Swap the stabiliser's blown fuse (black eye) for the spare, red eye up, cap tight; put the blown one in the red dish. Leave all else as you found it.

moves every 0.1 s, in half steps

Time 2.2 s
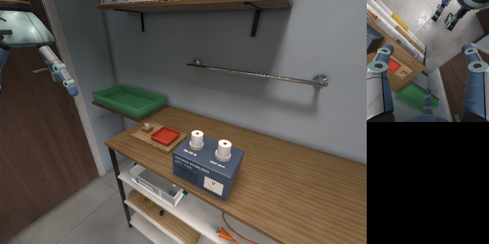C529 R418530347501600500404501530142t500418647i571541647m429541647e367469276

hold
B503498500
B512492500
B523484500
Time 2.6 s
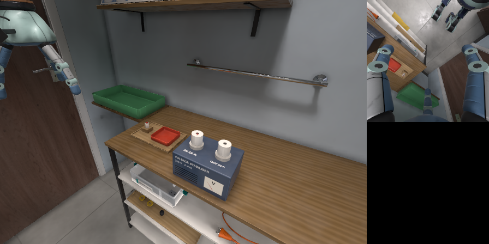C529 R420529349501600501404501530142t500418647i571541647m429541647e369469278

B532476500
B539471500
B543469500
B541470500
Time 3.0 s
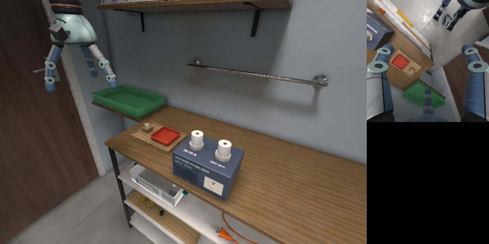C529 R438530363501600500404501530142t500418647i571541647m429541647e385469290

B537473501
B531478501
B521485500
B510493500
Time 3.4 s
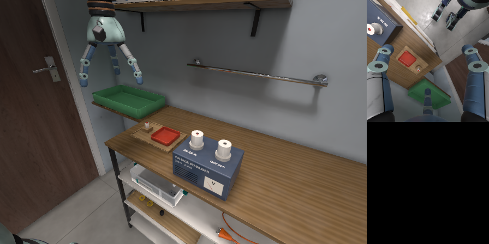C529 R450530372501600500404501529142t500418647i571541647m429541647e398469300

hold
hold
hold
hold
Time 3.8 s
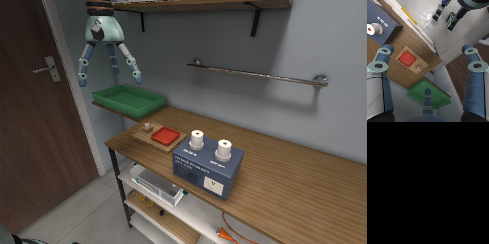C529 R450530371501600500404501529142t500418647i571541647m429541647e399469300

hold
hold
R519508495500512500500t500502500i498499500m502499500
R541516491500526500500t500512500i490494500m510494500
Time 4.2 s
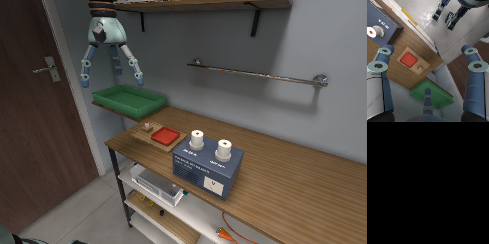C529 R452531371501600500406501535142t500420647i569540647m431540647e399469301

R553522489500534500500i490494500m510494500
R555522490500536500500t500510499i491495499m509495499
R555522490500536500500t500507499i491495499m509495499
R555522490500536500500t500506500i490495500m510495500
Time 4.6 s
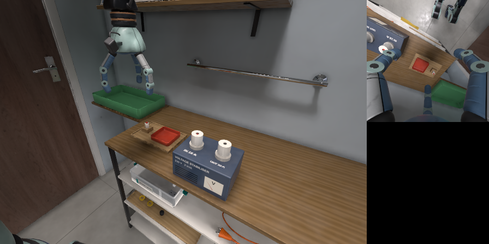C529 R465536368500600500419500559114t500434646i556532646m444532646e402470306

R557522488499536498500t500505500i489494500m511494500
R557522488499536498500t500506500i489494500m511494500
R557522488499536498500t500507500i490494500m510494500
R557524488500536500500t500508500i490494500m510494500
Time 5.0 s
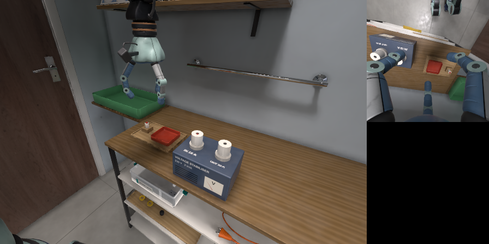C529 R477541366500600500439500579089t500442646i543525647m457525647e408471312

R554522488502536499500t500509500i490494500m510494500
R554522488500536497500t500509500i496497500m504497500
R554522488499536498500t500509500i496497500m504497500
R555522490500534500500t500512500i497498500m503498500
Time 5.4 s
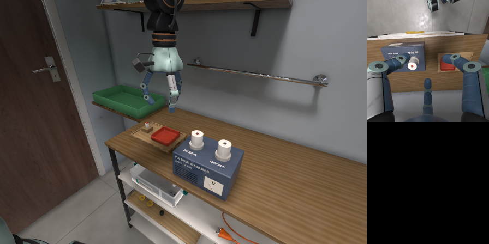C529 R489546363500600500463500593071t500453646i536521647m464521647e416473316

R557522488500534500500t500503500i494497499m506497499
R557524488499536498500t500513497i480489494m520489494
R555522490499536498500t500504499i496498499m504498499
R554522488500536500500t500515497i488493496m512493496
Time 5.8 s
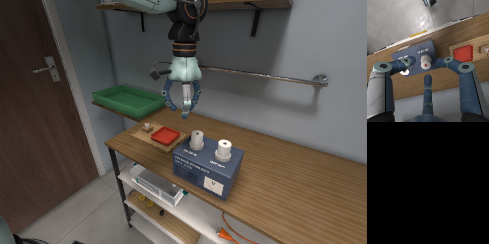C529 R502551361500600500489500599046t500464645i525514644m475514644e425477319

R556524487500536500500t500497502i510506503m490506503
R557522488500536500500t500496502
R555522490499536498500
R555522490499536498500
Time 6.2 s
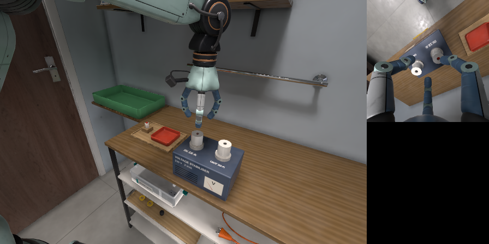C529 R514556358500600500517500599060t500462647i533519646m467519647e435481322

R557524488502536499500
R557524488502536499500
R554522488500536500500
R554522488499536498500
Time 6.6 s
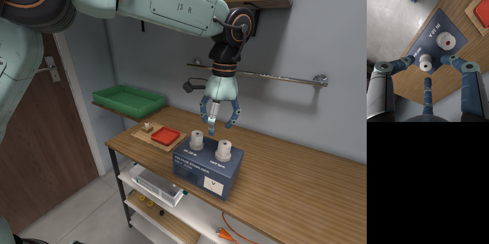C529 R527560355499600500544500590061t500461647i533519647m467519647e446488323

R551520491499532498500
R542518492500526500500
R523510494500514500500
hold
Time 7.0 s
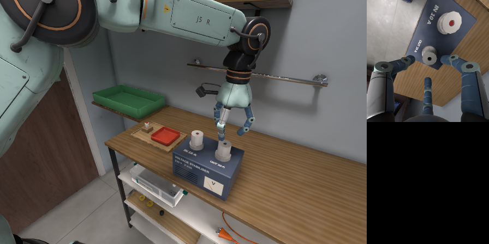C529 R534564354499600500557501582061t500461647i533519647m467519647e453493324

hold
hold
R501522502t500501500i499499500m501499500
R502542503t500505499i495497499m505497499
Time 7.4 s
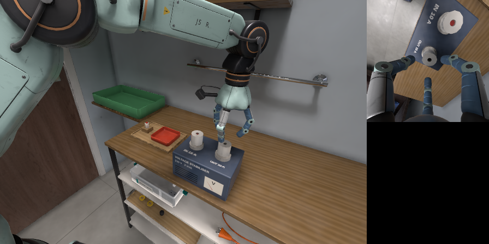C529 R534567354500600500557500582060t500462647i533519647m467519647e453493324

R502554503t500501500i500499500m500499500
R502558503t500504499i495497499m505497499
R502552503502502499500t500504500i497498500m503498500
R502544503t500511500i490495500m510495500
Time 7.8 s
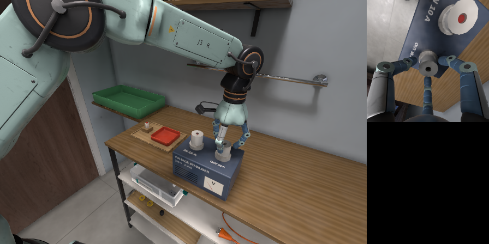C529 R535578355500600500558500582049t500467646i528516646m472516646e455496325

R500526503t500511501i491495501m509495501
R498508501499498498500t500508500
Rt500505498i494496497m506496497
R500502500500500500500t500510494i486492492m514492492
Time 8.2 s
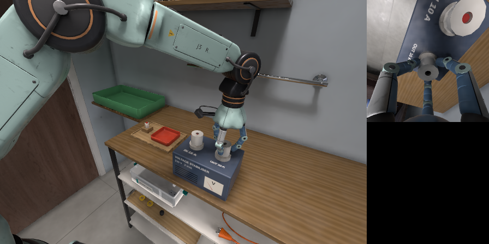C529 R535580355501600500557500582038t500474647i523514647m476514647e455496326

Rt500514493i482488490m520489489
Ri483489491
Rm518490491
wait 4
R499498498
hold
hold
R499496498500472500500
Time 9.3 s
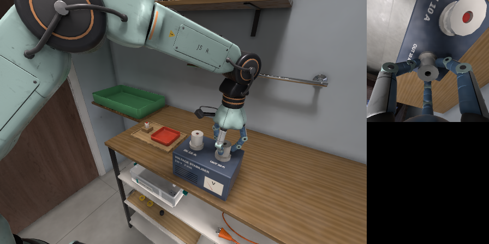C529 R535580355500600500555500584036t500474646i522514646m477513646e456496326

R499496498500440500500
R500498500500420500500i484487492m520492491
R500496500500410500500i486484491m521494491
R500496500500402500500i488482491m522497491
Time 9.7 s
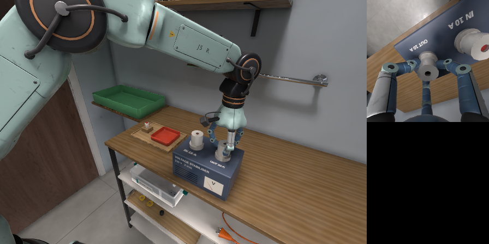C529 R535580355500600500496500600036t500475645i520516646m475510646e456496326

R502496499502402499500
R500496500502404499500
R499498498500404500500
R499498498500402500500
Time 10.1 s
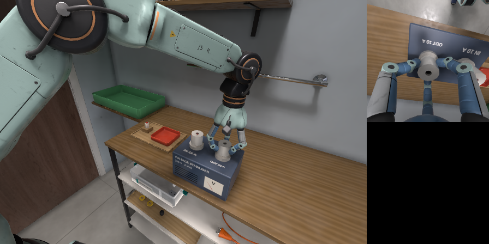C529 R535580355500600500430500571036t500475645i523514646m478512645e456496326

R499496498500402500500
R499496498500404500500
R499498498500406500500
R499496498503420500500
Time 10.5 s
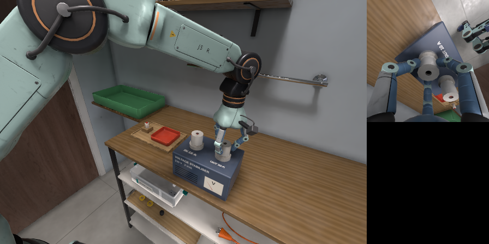C529 R535580355500600500400500508036t500475645i523514646m478512645e456496326

R499496498503438500500t500509496i487489493m514495494
R500498497500466500500t500503499i495496498m505499498
R500498497500488500500t500499500i501501500m499501500
Rt500497500i503501500m497502500
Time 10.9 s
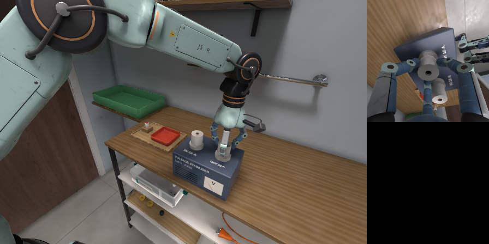C529 R535580355500600500401500485039t500473646i524515646m476513646e456496326

R500498497500508500500t500495500i504502500m496502500
R500500500500534500500
R500500500500562500500t500498500i502501500
R500500500498586501500t500498500m498501500
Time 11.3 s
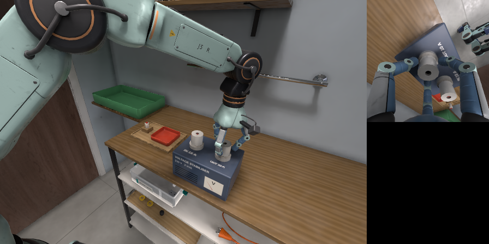C529 R535580355500600500402500519047t500469646i528517646m473515646e456496325

R500500500498600501500t500498501i501500501m498502501
R498500501500606500500t500498501
R498500501500608500500
R500500500498606501500t500499500i501500500
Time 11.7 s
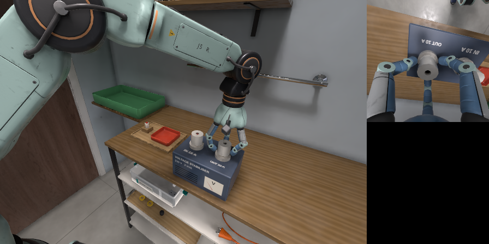C529 R535580355500600500446500584050t500467647i529517647m471516647e456496325

R500500500498608501500
R500500500500608500500
R500500500500608500500
R500500500498608501500
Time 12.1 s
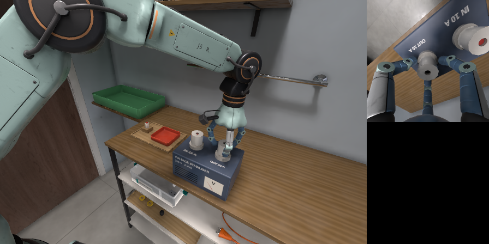C529 R535580355500600500524500597051t500466646i529517647m471517647e456496325

R500500500498608501500
R500500500500608500500
R500500500500606500500
R500500500500608500500
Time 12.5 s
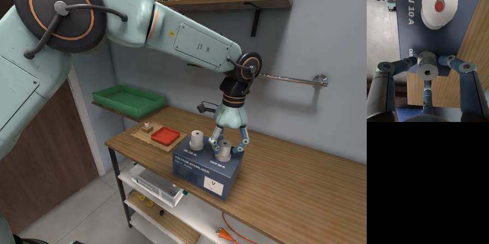C529 R535580355500600500587500549051t500466646i529517647m471517647e456496326

R500500500500608500500
R500500500498610501500
R500500500498608501500
R500502500500608500500
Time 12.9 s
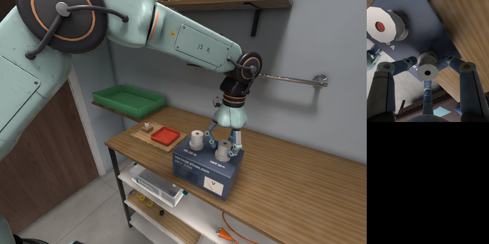C529 R535580355500600500595500469051t500466646i529517647m471517647e456496326

R500500500500608500500
R499500498500606500500
R500500500500608500500
R500500500498608501500
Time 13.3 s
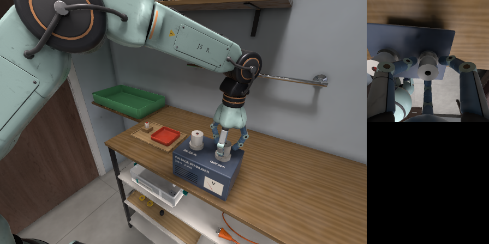C529 R535580355500600501542500409051t500466646i530517647m471517647e456496325

R500500500498608501500
R500500500499608498500
R500500500499608498500
R500500500500608500500
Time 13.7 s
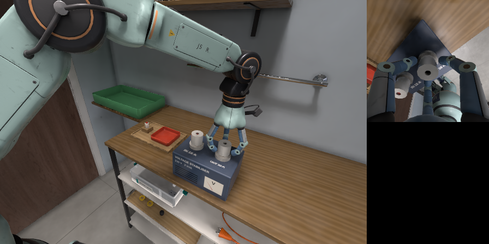C529 R535580355500600500462500407051t500466646i530517647m471517647e456496326

R500500500500604500500t500505500i494497500m505497500
R500500500498590501500t500511500i489494500m511494500
R500500500498570501500t500511500
R500500500500540500500t500503499i496498498m504498498
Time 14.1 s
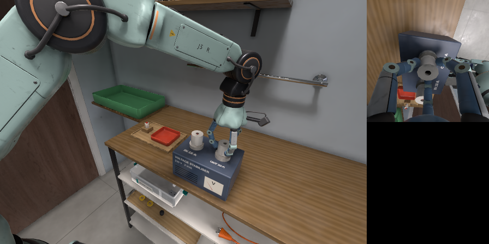C529 R535580355500600500416500446037t500474647i523513648m477514648e456496326

Rt500507496i489494494m510493494
Rt500513494i482490490m518489490
Rt500515494i480489490m520488490
R500498500500494500500
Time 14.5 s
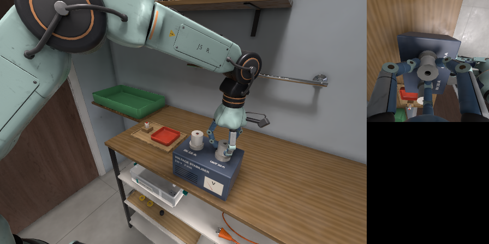C529 R535580355500600500415500447035t500474646i522513646m478513646e456496325

R500498500500468500500
R500498500500438500500
R500498500500412500500
R498498501500398500500
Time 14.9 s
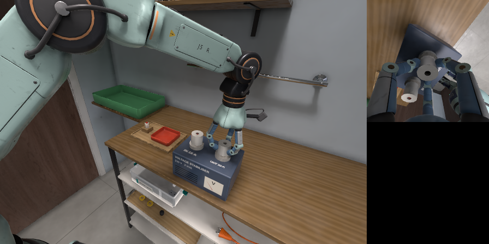C529 R535580355500600500453500412035t500474646i522513646m478512646e456496326

R498498501500392500500
R499498498502392499500
R499498498503392500500
R499498498500394500500
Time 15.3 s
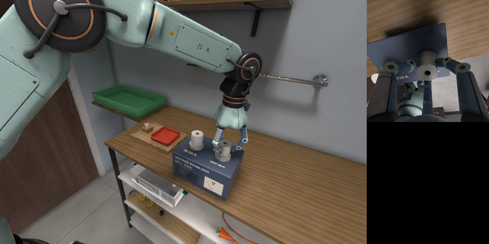C529 R535580355500600500532500405035t500474646i522513646m478512646e456496325

R499498498500394500500
R497498500500392500500
R499498498500392500500
R499498498500392500500
